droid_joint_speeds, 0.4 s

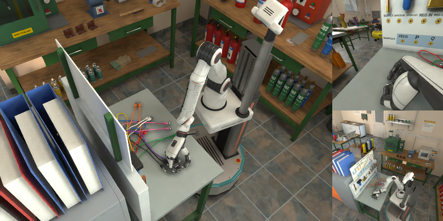R joints -26 22 143 -21 -41 69, 438 326 3, -12 54 -83, 97 23 0, 12, tips 24 43 154, 25 90 157, 9 62 105, -14 57 93, -30 56 84. Torso joints 540. Base. Camera 831 952 1409, -26 -58 -77, -92 39 1

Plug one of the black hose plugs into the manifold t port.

[0.02, -0.02, -0.01, -0.10, 0.02, 0.03, 0.92, 0.000, 0.000, 0.000, 0.000, 0.000, 0.000, -0.002, 0.000, 0.002, 0.000, 0.002, 0.006, 0.000, 0.000, 0.000, 0.000, 0.000, 0.000, 0.000]
